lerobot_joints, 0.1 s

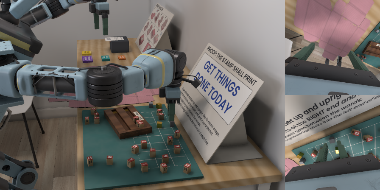R joints 124 46 -92 75 -88 89 -127, 616 -344 55, 1 0 -100, -40 -92 -1, 30. L joints 137 26 -71 86 102 -115 65, 519 137 273, 0 0 -100, 0 -100 0, 110. Torso joints 326. Base. Camera 74 -1271 620, 38 83 -41, 91 -42 1
{"right_j1.pos": 124.4, "right_j2.pos": 45.7, "right_j3.pos": -92.5, "right_j4.pos": 75.0, "right_j5.pos": -88.5, "right_j6.pos": 88.7, "right_j7.pos": -127.3, "right_grip.pos": 28, "left_j1.pos": 136.7, "left_j2.pos": 26.3, "left_j3.pos": -71.4, "left_j4.pos": 86.4, "left_j5.pos": 102.4, "left_j6.pos": -115.2, "left_j7.pos": 65.0, "left_grip.pos": 100, "t1.pos": 326.2, "forward.pos": 0.0, "left.pos": 0.0, "turn_left.pos": 0.0}

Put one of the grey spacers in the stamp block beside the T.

{"right_j1.pos": 122.8, "right_j2.pos": 45.4, "right_j3.pos": -92.8, "right_j4.pos": 74.4, "right_j5.pos": -89.2, "right_j6.pos": 87.1, "right_j7.pos": -127.6, "right_grip.pos": 28, "left_j1.pos": 136.7, "left_j2.pos": 26.3, "left_j3.pos": -71.4, "left_j4.pos": 86.4, "left_j5.pos": 102.4, "left_j6.pos": -115.2, "left_j7.pos": 65.0, "left_grip.pos": 100, "t1.pos": 326.1, "forward.pos": 0.0, "left.pos": 0.0, "turn_left.pos": 0.0}
